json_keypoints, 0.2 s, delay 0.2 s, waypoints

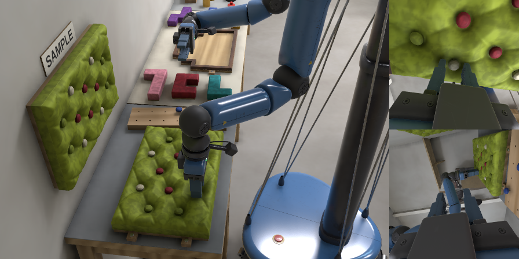R 493 100 206, -26 97 0, 0 0 -100, 36. L 261 524 61, 0 0 -100, 26 -97 0, 32. Base. Camera -65 1231 886, 33 -71 -63, -92 -40 -3
{"right": {"points": [524.2, -16.4, 206.1, 493.2, 99.6, 233.8, 493.4, 99.5, 177.8]}, "left": {"points": [260.9, 524.1, 180.9, 267.8, 498.8, 60.9, 254.5, 549.5, 60.9]}, "base": [0.0, 0.0, 0.000]}

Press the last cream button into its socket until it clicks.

{"right": {"points": [524.3, -16.4, 207.7, 493.1, 99.9, 233.8, 493.5, 99.1, 177.8]}, "left": {"points": [261.6, 524.4, 181.0, 263.8, 514.4, 61.0, 258.5, 533.7, 61.0]}, "base": [-0.1, -0.1, 0.000]}
